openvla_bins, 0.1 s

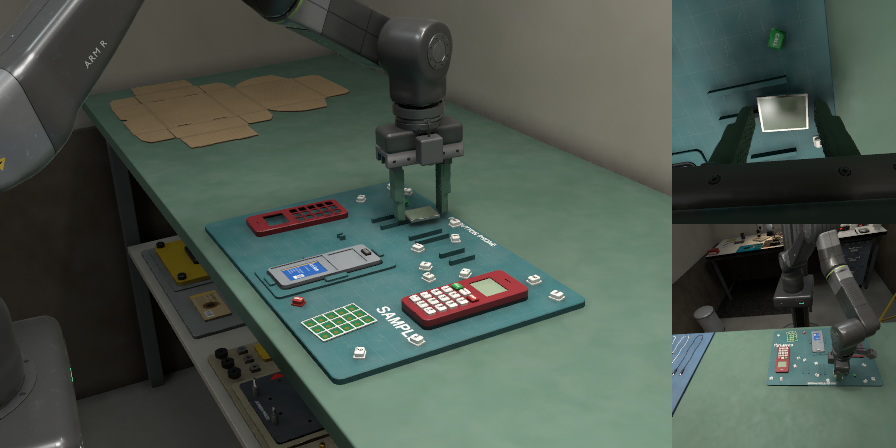R 119 -24 1220, 6 91 41, 95 -18 26, 53. Base. Camera 507, -6 -91 -40

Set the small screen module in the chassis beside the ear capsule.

128 128 128 129 128 128 93 128 128 128
